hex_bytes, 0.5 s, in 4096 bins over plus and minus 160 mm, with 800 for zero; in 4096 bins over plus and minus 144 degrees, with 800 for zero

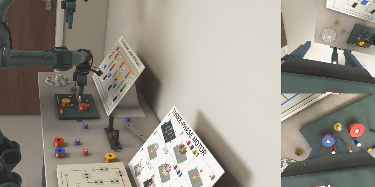R -189 847 1803, 0 100 0, 9 0 -100, 48. L -312 564 2076, 0 100 0, 27 0 -96, 110. Base. Camera 896, 5 41 91, 99 -13 0

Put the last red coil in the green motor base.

A08A4070A7FF7FA7EC903800800800800800800000800800800
